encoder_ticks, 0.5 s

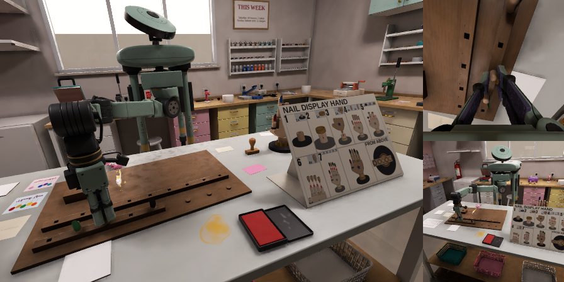R joints 57 97 -86 65 -85 98 -99, 802 -258 54, -3 0 -100, 95 31 -3, 15. Torso joints 610. Base. Camera 1282 -126 378, -89 31 -34, 34 94 -6
2692,3154,1069,2788,1081,3168,919,15,610,0,0,2048

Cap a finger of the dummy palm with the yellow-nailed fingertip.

2686,3194,1095,2804,1112,3207,949,0,610,0,0,2048
